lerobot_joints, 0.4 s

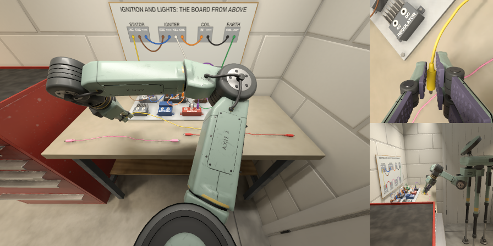R joints 27 115 -69 121 -91 99 147, 627 242 119, 54 -1 -84, -64 -65 -41, 10. Torso joints 484. Base. Head 0 43. Camera 238 0 439, 73 0 -68, 0 -100 0
{"j1.pos": 26.5, "j2.pos": 115.1, "j3.pos": -69.2, "j4.pos": 121.0, "j5.pos": -90.7, "j6.pos": 98.7, "j7.pos": 146.5, "grip.pos": 9, "t1.pos": 483.9, "forward.pos": 0.0, "left.pos": 0.0, "turn_left.pos": 0.0, "pan.pos": 0.1, "tilt.pos": 43.0}

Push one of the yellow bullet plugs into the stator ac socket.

{"j1.pos": 8.4, "j2.pos": 116.4, "j3.pos": -78.4, "j4.pos": 113.8, "j5.pos": -103.4, "j6.pos": 102.0, "j7.pos": 139.9, "grip.pos": 0, "t1.pos": 484.0, "forward.pos": 0.1, "left.pos": 0.0, "turn_left.pos": 0.0, "pan.pos": 0.1, "tilt.pos": 43.0}
